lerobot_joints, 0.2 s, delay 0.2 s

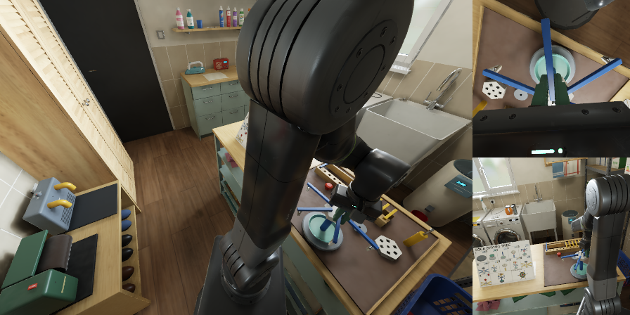R joints 50 12 111 0 57 154, 210 -283 212, 0 1 -100, 41 91 1, 9. Torso joints 525. Base. Camera -88 10 712, 73 10 -68, 13 -99 0
{"j1.pos": 50.4, "j2.pos": 12.1, "j3.pos": 111.3, "j4.pos": 0.3, "j5.pos": 56.9, "j6.pos": 154.0, "grip.pos": 8, "t1.pos": 524.5, "forward.pos": 0.0, "left.pos": 0.0, "turn_left.pos": 0.0}

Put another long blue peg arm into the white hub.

{"j1.pos": 50.4, "j2.pos": 12.5, "j3.pos": 111.6, "j4.pos": 0.3, "j5.pos": 56.1, "j6.pos": 153.9, "grip.pos": 0, "t1.pos": 524.5, "forward.pos": 0.1, "left.pos": 0.0, "turn_left.pos": 0.0}
